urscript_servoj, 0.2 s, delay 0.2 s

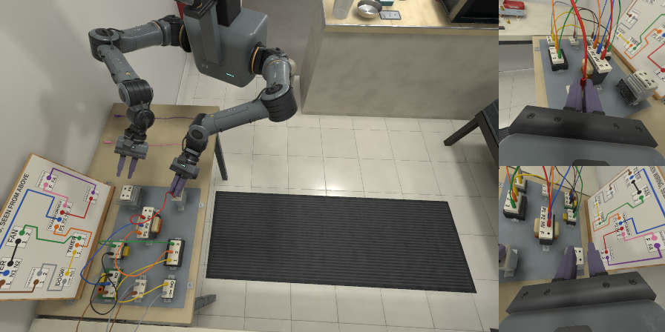R joints 114 11 -99 79 -71 -26 -64, 696 -30 221, 80 -3 -60, 37 -76 53, 24. L joints 118 27 -125 108 -44 -46 -19, 661 122 125, 91 -2 -41, -2 -100 0, 9. Torso joints 286. Base. Camera 817 518 986, -39 -20 -90, -44 90 -1
servoj([1.9816, 0.1996, -1.7282, 1.3859, -1.2381, -0.4606, -1.1244]) # right
rq_move(190) # right
servoj([2.0554, 0.4674, -2.1760, 1.8854, -0.7761, -0.8107, -0.3318]) # left
rq_move(229) # left
set_torso([0.286])
set_base([0.000, 0.000, 0.0000])

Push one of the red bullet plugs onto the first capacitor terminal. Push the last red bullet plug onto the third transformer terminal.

servoj([2.0527, 0.4668, -2.1762, 1.8853, -0.7752, -0.8130, -0.3318]) # left
rq_move(191) # left
set_base([0.000, 0.000, 0.0002])
